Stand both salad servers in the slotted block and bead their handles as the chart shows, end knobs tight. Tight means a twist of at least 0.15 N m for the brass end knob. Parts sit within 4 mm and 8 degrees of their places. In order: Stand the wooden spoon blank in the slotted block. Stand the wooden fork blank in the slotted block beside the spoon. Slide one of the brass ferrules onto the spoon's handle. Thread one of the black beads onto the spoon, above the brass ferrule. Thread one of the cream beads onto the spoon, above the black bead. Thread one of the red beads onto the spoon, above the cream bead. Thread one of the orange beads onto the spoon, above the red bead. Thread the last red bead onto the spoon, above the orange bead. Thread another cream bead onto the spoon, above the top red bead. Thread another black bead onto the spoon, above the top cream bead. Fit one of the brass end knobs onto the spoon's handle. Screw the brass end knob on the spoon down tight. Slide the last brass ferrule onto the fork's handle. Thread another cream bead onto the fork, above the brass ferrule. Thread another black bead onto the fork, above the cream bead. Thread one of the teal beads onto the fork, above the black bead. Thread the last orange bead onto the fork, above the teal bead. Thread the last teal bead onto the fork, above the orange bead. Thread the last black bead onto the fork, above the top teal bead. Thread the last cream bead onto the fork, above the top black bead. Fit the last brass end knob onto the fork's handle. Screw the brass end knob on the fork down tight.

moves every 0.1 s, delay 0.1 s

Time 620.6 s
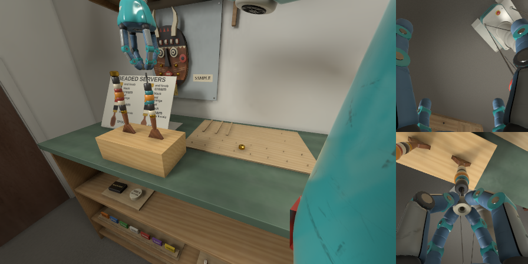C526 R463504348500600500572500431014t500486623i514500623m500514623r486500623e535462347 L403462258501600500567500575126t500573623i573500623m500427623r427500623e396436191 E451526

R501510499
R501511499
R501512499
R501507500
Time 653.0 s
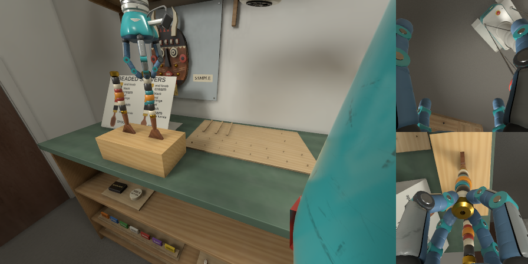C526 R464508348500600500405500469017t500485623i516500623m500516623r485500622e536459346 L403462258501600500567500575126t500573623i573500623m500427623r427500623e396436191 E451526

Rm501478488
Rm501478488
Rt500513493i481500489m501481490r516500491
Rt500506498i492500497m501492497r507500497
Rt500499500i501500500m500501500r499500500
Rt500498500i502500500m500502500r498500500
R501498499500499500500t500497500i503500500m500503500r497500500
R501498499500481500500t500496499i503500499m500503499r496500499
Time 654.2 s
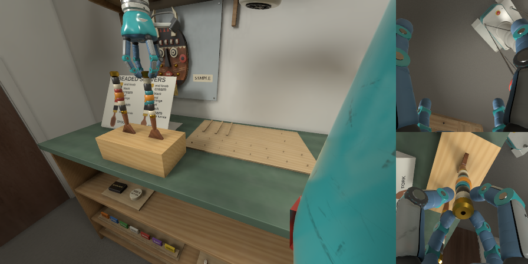C526 R464508348500600500439500420030t500478623i522500623m500522623r478500623e536460346 L403462258501600500567500575126t500573623i573500623m500427623r427500623e395436191 E451526

R501499500499444500500e501500500
R502498500499445500500
R501498499500445500500
R501499499500444500500
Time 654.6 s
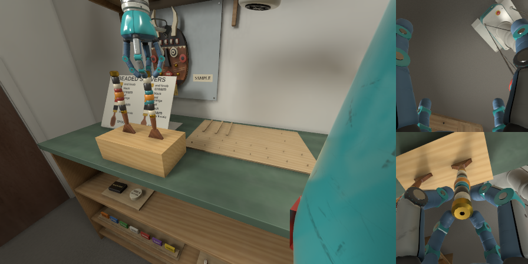C526 R464507348500600500518500402031t500478623i522500623m500522623r478500623e536460347 L403462258501600500567500575126t500573623i573500623m500427623r427500623e396436191 E451526

R500499499500444500500
R501499499499444500500
R501498499499444500500
R501498500500445500500
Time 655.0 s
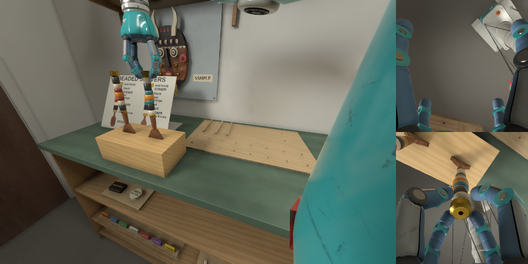C526 R464508348500600500585500447031t500478623i522500623m500522623r478500623e536462347 L403462258501600500567500575126t500573623i573500623m500427623r427500623e396436191 E451526

R501499500500444500500
R501499499500444500500
R501498499499444500500
R500498499499444500500
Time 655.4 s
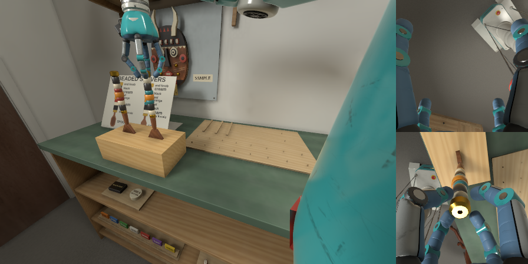C526 R464508348500600500596500527031t500478623i522500623m500522623r478500623e536464347 L403462258501600500567500575126t500573623i573500623m500427623r427500623e396436191 E451526

R500498499500444500500
R501499499500445500500
R501499499500445499500
R501499500500444500500
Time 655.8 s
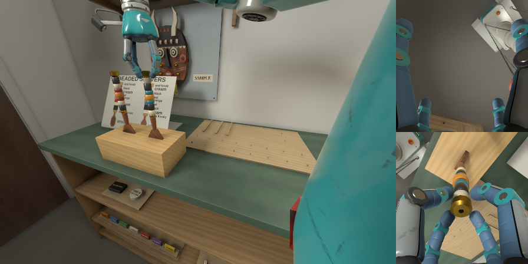C526 R464508348500600500536500593031t500478623i522500623m500522623r478500623e535465347 L403462258501600500567500575126t500573623i573500623m500427623r427500623e396436191 E451526

R500498500499444500500e501500500
R501498499499444500500
R501498499500444500500
R501499499500444500500
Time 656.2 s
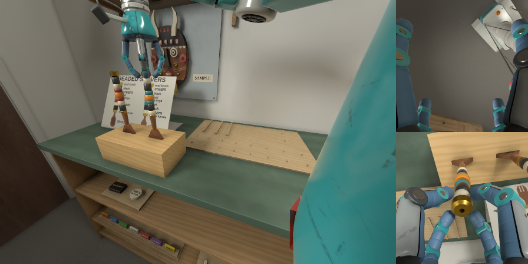C526 R464508348500600500464500593031t500478623i522500623m500522623r478500623e535466347 L403462258501600500567500575126t500573623i573500623m500427623r427500623e396436191 E451526

R500499499500444499500
R501499499500445499500
R501498499499446500500
R501498500499463500500
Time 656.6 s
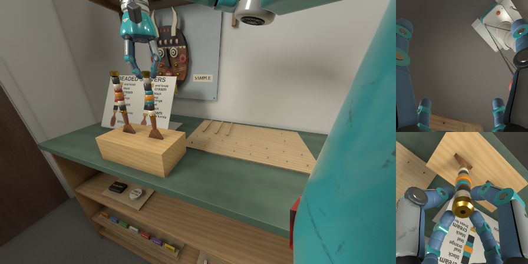C526 R464508348500600500404500527031t500478623i522500623m500522623r478500623e535467347 L403462258501600500567500575126t500573623i573500623m500427623r427500623e396436191 E451526

R501499500500485500500
hold
hold
Rt500503500i497500500m500498500r503500500
Rt500506500i494500500m500495500r505500500
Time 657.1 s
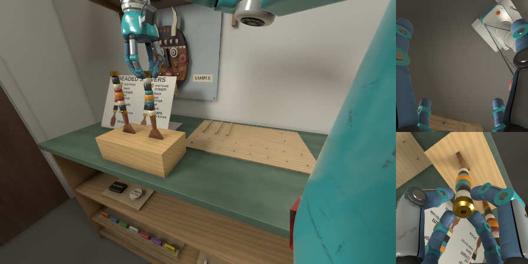C526 R464508348500600500401500514031t500478623i522500623m500522623r479500623e535467347 L403462258501600500567500575126t500573623i573500623m500427623r427500623e395436191 E451526

Rr505500500
R501498499500504500500t500506500i494500500m500495500r505500500
R501498499500523500500t500506500i494500500m500495500r505500500
R501499499500543500500t500503499i495500498m500496499r504500498
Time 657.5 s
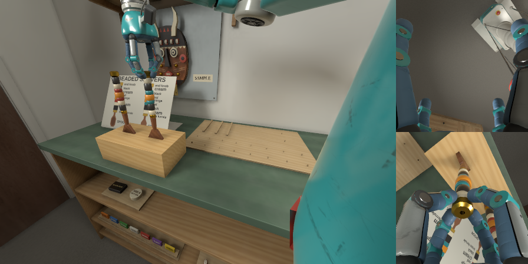C526 R464508348500600500404500528021t500484624i517500624m500518624r483500624e535467347 L403462258501600500567500575126t500573623i573500623m500427623r427500623e395436191 E451526

R501499500501553500500t500507495i487500493m500488494r512500493
R501499500501556500500t500512492i480500488m500480488r519500488
R501498500501556501500t500514492i478500487m500479488r521500488e501496500
R501498500501556501500
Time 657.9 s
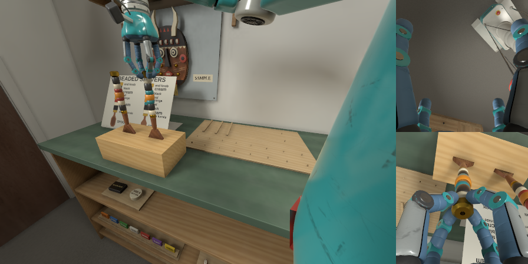C526 R464508348500600500454500589018t500485622i516500623m500517623r485500622e535467347 L403462258501600500567500575126t500573623i573500623m500427623r427500623e396436191 E451526

R501497500500556500500
R501497500500556500500r519500489
R501498500501556500500
R501497500501556500500
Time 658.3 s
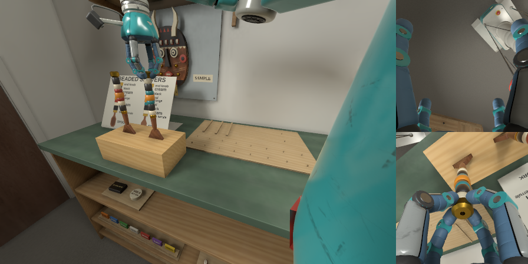C526 R464508348500600499525501597017t500485622i516500623m500516623r485500622e535466347 L403462258501600500567500575126t500573623i573500623m500427623r427500623e396436191 E451526

R501497500501556500500
R501498500501556501500e502493499
R502498500501556501500
R502497499501556500500
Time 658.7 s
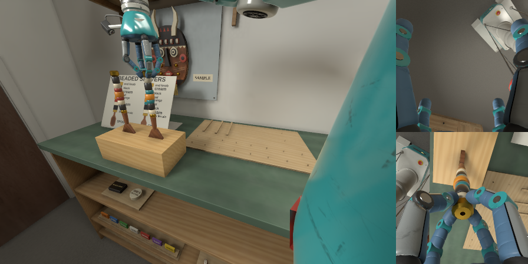C526 R464507348500600500593500537017t500486622i516500623m500517623r485500622e536463347 L402461258501600500567500575126t500573623i573500623m500427623r427500623e396436191 E451526

R501497500501556500500
R501498500501556500500t500511495i482500490m500483491r517500492
R501498499501556500500t500508496i485501492m500486493r514501494
R501498499500555500500
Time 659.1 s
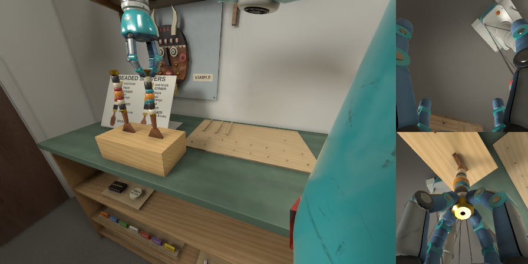C526 R464507348500600500594500466018t500485623i516500623m500517623r484500623e536462347 L403461258501600500567500575126t500573623i573500623m500427623r427500623e396436191 E451526

R501498499500555500500r514501493
R501498500501556500500
R501498499501556500500
R501498499501556500500
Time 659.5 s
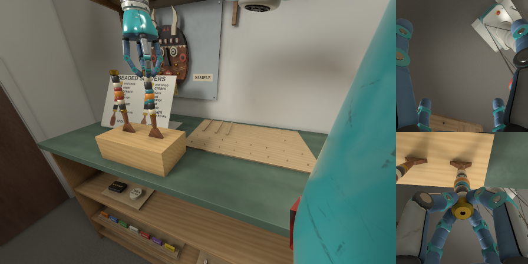C526 R464507348500600500538500407018t500485623i516500623m500517623r484500623e536461347 L403461258501600500567500575126t500573623i573500623m500427623r427500623e396436191 E451526

R501498499501556500500
R501498499501556500500
R501498499500555500500
R501498499500556501500
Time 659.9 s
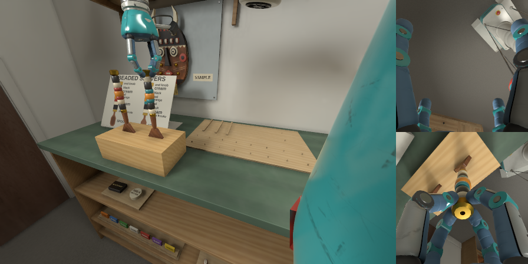C526 R464507348500600500457500410018t500485623i516500623m500517623r484500623e536460346 L403461258501600500567500575126t500573623i573500623m500427623r427500623e396436191 E451526

R500498499501556500500
R500498499501552500500
R500498499500533500500
R501498500500512500500
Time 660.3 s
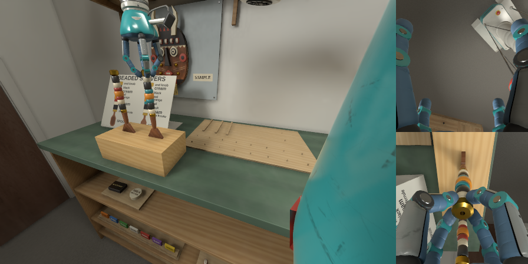C526 R464507348500600500406500465018t500485623i516500623m500517623r484500623e536458346 L403461258501600500567500575126t500573623i573500623m500427623r427500623e396436191 E451526

hold
R501498499
Rt500507497i488501494m500489495r511501495
Rt500502499i496500498m500496498r504500498
Rt500499500i501500500m500501500r499500500
Rt500498500i502500500m500502500r498500500
R501498499500496500500t500497500i503500500m500503500r497500500
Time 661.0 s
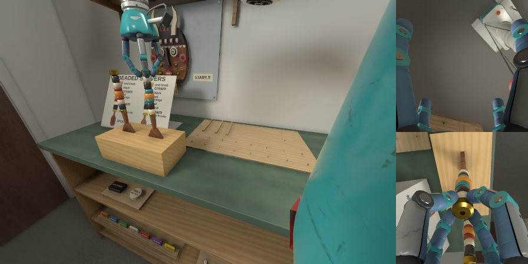C526 R464507348500600500405500469020t500484623i517500623m500518623r483500623e536458346 L403461258501600500567500575126t500573623i573500623m500427623r427500623e396436191 E451526

R501498499500477500500t500496500i504500500m500504500r496500500
R501498499500456500500t500496500i504500500r496500500
R501499499499446500500t500497500m500502500
R501499499499445500500t500498500e500501501
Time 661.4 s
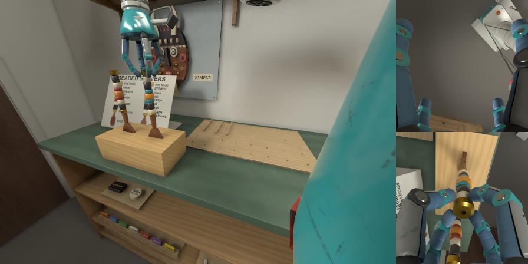C526 R464507348500600500421500439028t500480623i521500624m500521623r480500623e536459346 L403461258501600500567500575126t500573623i573500623m500427623r427500623e396436191 E451526

R501499500500445500500
R501499499500444500500t500499500
R501499499500444500500
R500498500500444500500
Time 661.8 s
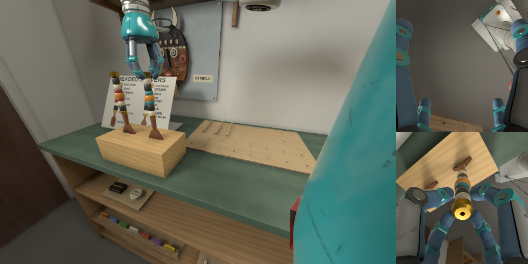C526 R464508348500600500491500400030t500478623i522500624m500522623r478500623e536461347 L403462258501600500567500575126t500573623i573500623m500427623r427500623e395437191 E451526

R501498499500444499500
R501499499499444499500
R501498499499444500500
R501498500499444500500
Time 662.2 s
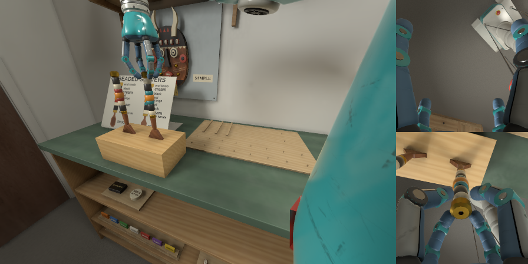C526 R464508348500600500575499434031t500478623i522500624m500522623r478500623e535463347 L403462258501600500567500575126t500573623i573500623m500427623r427500623e395436191 E451526

R501499500500445500500
R500499499500445500500
R500499499499444500500
R501498499499444500500
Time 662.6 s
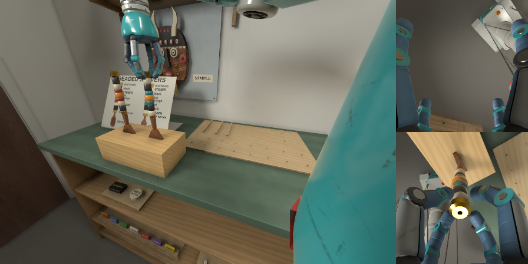C526 R464508348500600500600500500031t500478623i522500624m500522623r478500623e535464347 L403462258501600500567500575126t500573623i573500623m500427623r427500623e395436191 E451526

R501498499500444500500
R501498499500444500500
R501499499499444500500e500499500
R501499500499445500500
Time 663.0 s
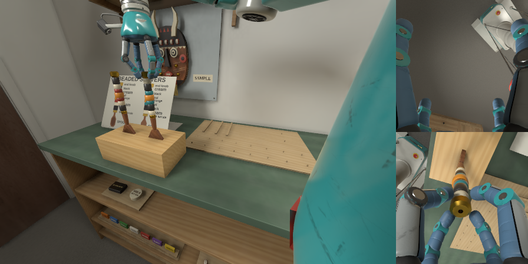C526 R464508348500600500567500574031t500478623i522500624m500522623r478500623e535465347 L403462258501600500567500575126t500573623i573500623m500427623r427500623e395436191 E451526

R501498500500444500500
R501499499500444500500
R500499499499444500500
R500498499499444500500
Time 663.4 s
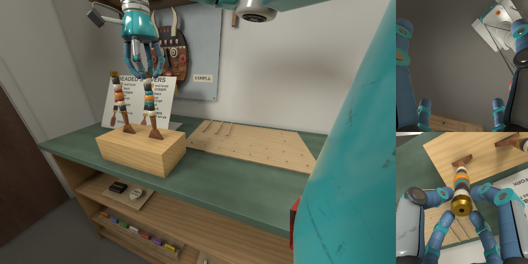C526 R464508348500600500491500600031t500478623i522500624m500522623r478500623e535466347 L403462258501600500567500575126t500573623i573500623m500427623r427500623e395436191 E451526

R501498499500444500500
R501499499500444500500
R501499500500445499500
R501498500500448499500
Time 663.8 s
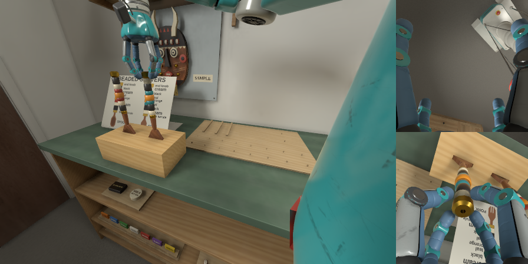C526 R464508348500600500420500560031t500478623i522500624m500522623r478500623e535467347 L403462258501600500567500575126t500573623i573500623m500427623r427500623e395436191 E451526

R501498499500467500500
hold
hold
R501499500500500500500
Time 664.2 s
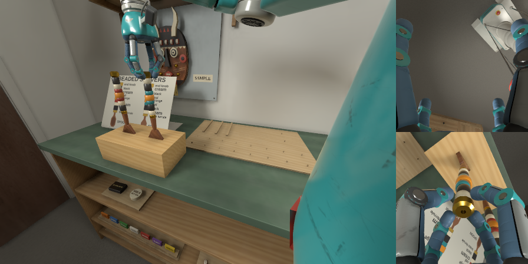C526 R464508348500600500401500514031t500478623i522500624m500522623r478500623e535468347 L403462258501600500567500575126t500573623i573500623m500427623r427500623e395436191 E451526

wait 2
Rt500504500i495500500m500496500r504500500
R500498499500501500500t500505500i494500500m500495500r505500500
Rt500505500r505500500
R501498499500503500500t500505500i494500499m500495500r505500500
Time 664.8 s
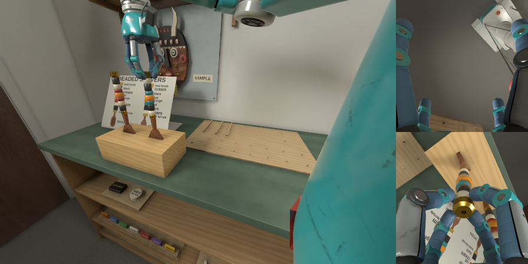C526 R464508348500600500401500515026t500481623i519500624m500520623r480500623e535468347 L403462258501600500567500575126t500573623i573500623m500427623r427500623e395436191 E451526

R501499499500522500500t500502500i498500499m500499500r501500500
R501499499500542500500t500505497i490500495m500491496r509500496
R501499500501552500500t500510494i482500491m500483491r516500491
R501498500501554500500t500514492i478500487m500478487r521500487
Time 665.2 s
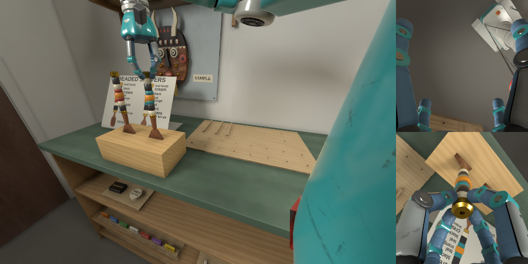C526 R464508348500600500411500545021t500484623i517500623m500518623r483500623e535467347 L403462258501600500567500575126t500573623i573500623m500427623r427500623e395436191 E451526

R501498499501554501500t500513493i479500488m500480488r520500488
R501497499501554501500i480500489m500481489r519500489e503496500
R501497500501554500500
R501497500500554500500
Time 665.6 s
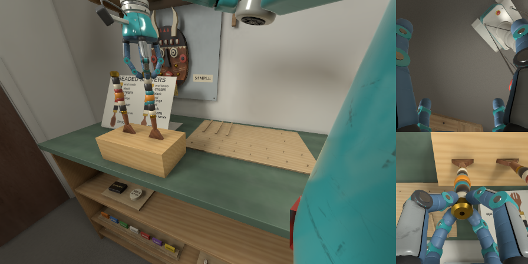C526 R464509348500600500480500598018t500485622i515500623m500516622r484500622e535466347 L403462258501600500567500575126t500573623i573500623m500427623r427500623e395436191 E451526

R501497499501554501500
R501497500501554501500
R501497500501554500500
R501497499501554500500
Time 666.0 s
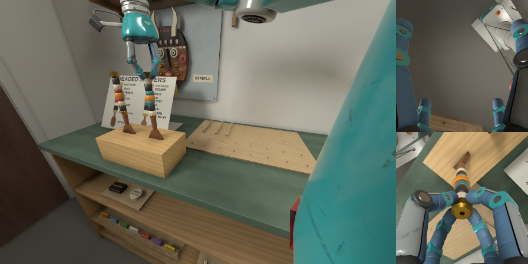C526 R464509348500600500548500588018t500485622i515500623m500516622r484500622e535466347 L403462258501600500567500575126t500573623i573500623m500427623r427500623e395437191 E451526

R501497499501554500500e501494499
R501497499501554501500
R501498499500554501500
R501498499500554500500
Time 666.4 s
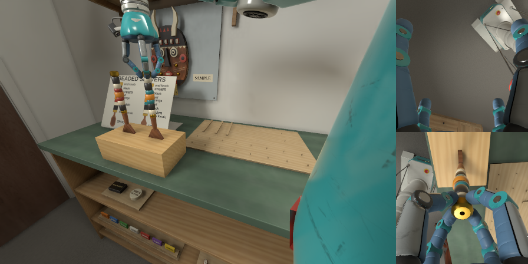C526 R464508348500600500599500516018t500485622i515500623m500516622r484500622e536463347 L402462258501600500567500575126t500573623i573500623m500427623r427500623e396436191 E451526

R501498500501554500500
R501498499501554500500
R501498499500554500500
R501498499500550500500
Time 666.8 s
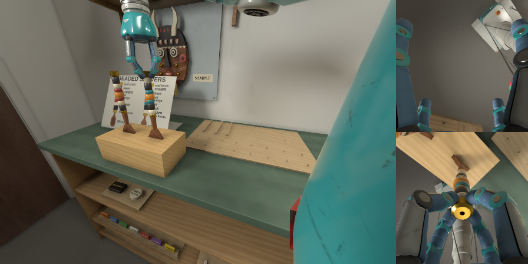C526 R464508348500600500580500440018t500485622i515500623m500516622r484500622e536463347 L403462258501600500567500575126t500573623i573500623m500427623r427500623e396436191 E451526

R501498500501532500500
hold
R501498499500502500500
hold
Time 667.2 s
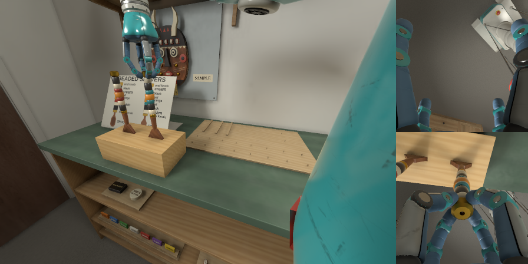C526 R464508348500600500552500415018t500485622i515500623m500516622r484500622e536462347 L403462258501600500567500575126t500573623i573500623m500427623r427500623e396436191 E451526

Rt500509495i485500492m500485492r515500492
R501498499500501500500t500503499i495500498m500495498r505500498
Rt500499500i501500500m500501500r499500500
Rt500498500i502500500m500502500r498500500
R501498500500497500500t500497500i503500500m500503500r497500500
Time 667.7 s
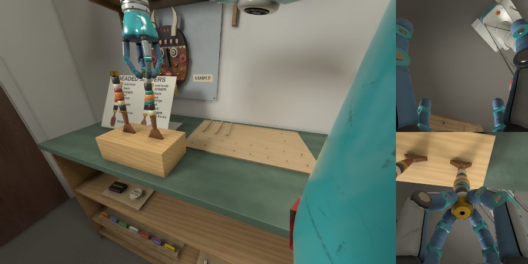C526 R464508348500600500552500414021t500483623i517500623m500518623r483500623e536462347 L403462258501600500567500575126t500573623i573500623m500427623r427500623e396436191 E451526

R501498500500480500500t500497500i503500500r497500500
R501498499500463500500m500502500
R501499499500455500500i503500500
R501499499500454500500t500498500m500502500r499500500
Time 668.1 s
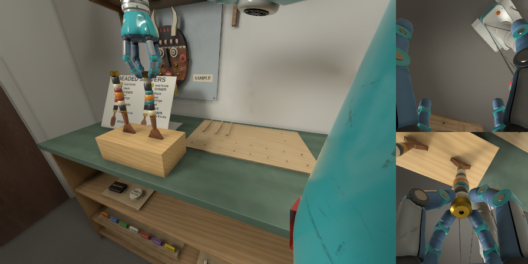C526 R464508348500600500579500439026t500480623i520500623m500520623r480500623e536463347 L403462258501600500567500575126t500573623i573500623m500427623r427500623e396436191 E451526

R501499499500454500500r499500500
R500499499499454500500i501500500
R500499499499453499500i501500500r499500500
R501498499500456500500
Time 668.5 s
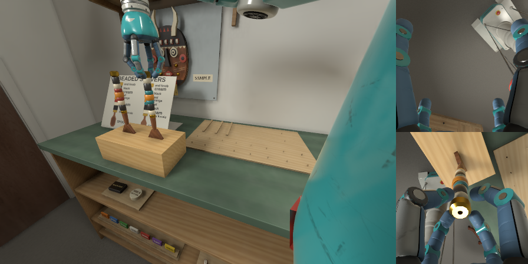C526 R464508348500600500600500503029t500479623i521500623m500522623r479500623e535464347 L403462258501600500567500575126t500573623i573500623m500427623r427500623e396436191 E451526

R501498500500473500500t500499500e502499500
R501498500500491500500
hold
hold
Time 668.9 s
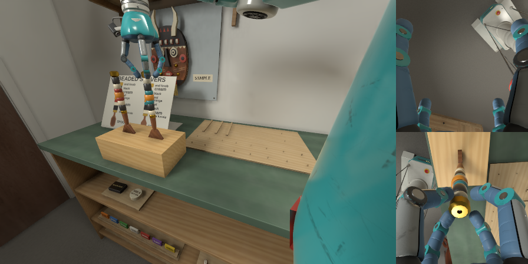C526 R464508348500600500594500535030t500478623i522500623m500522623r478500623e535464347 L403462258501600500567500575126t500573623i573500623m500427623r427500623e396436191 E451526

R501499499t500503500i496500500m500497500r503500500
Ri495500500m500496500r504500500
Rt500504500
R501498499500503500500t500504500i495500500m500496500r504500500
R501498499500520500500i495500500m500496500r504500500
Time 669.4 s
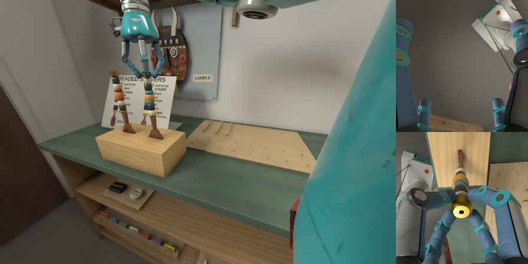C526 R464508348500600500594500535024t500481623i518500623m500518623r482500623e535464347 L403462258501600500567500575126t500573623i573500623m500427623r427500623e396436191 E451526

R501499500501534500500t500499500i499500500m500496500r500500501
R501499500501526500500t500503499i494500497m500495498r506500498
R500499499500510500500t500510495i485500492m500487493r516500492
Rt500517492i478500487m500480488r524500486
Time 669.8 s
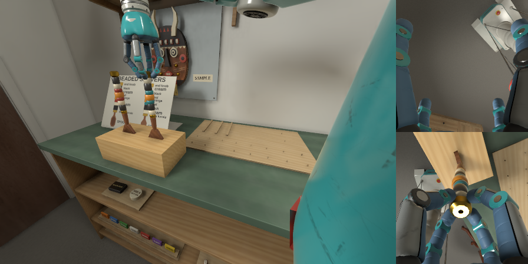C526 R464508348500600500600500501021t500482623i516500623m500516623r482500624e535464347 L403462258501600500567500575126t500573623i573500623m500427623r427500623e396436191 E451526

Rt500517491i477500486m500479487r524500485
hold
R501498499500503501500
R501497500500520501500
